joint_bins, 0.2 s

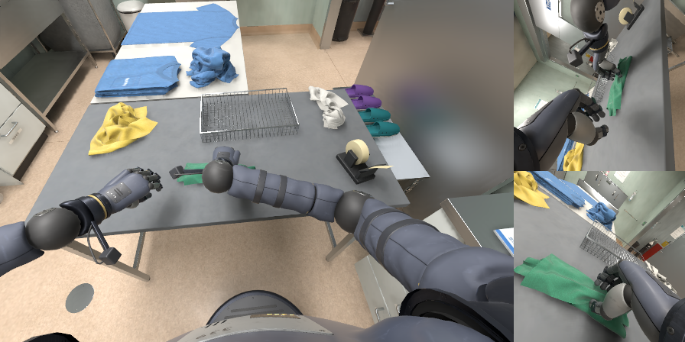R joints 44 7 -72 93 -4 -87 78, 542 60 875, 21 3 -98, 97 -10 21, 28, tips 15 25 124, 21 69 125, 4 68 125, -13 69 122, -28 71 109. L joints 14 81 -48 130 5 -19 36, 448 246 927, 52 -1 -86, -55 76 -34, 14, tips 15 -32 124, 21 -62 126, 4 -61 125, -12 -62 122, -27 -64 109. Torso joints 736. Base. Head -6 54. Camera 123 -7 1437, 58 -6 -81, -10 -99 0

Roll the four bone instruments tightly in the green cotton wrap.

128 128 130 128 132 128 126 75 128 128 128 128 128 128 128 128 128 128 128 128 128 128 128 128 128 128 128 128 128 128 39 128 128 128 128 128 128 128 128 128 128 128 128 128 128 128 128 128 128 128 128 128
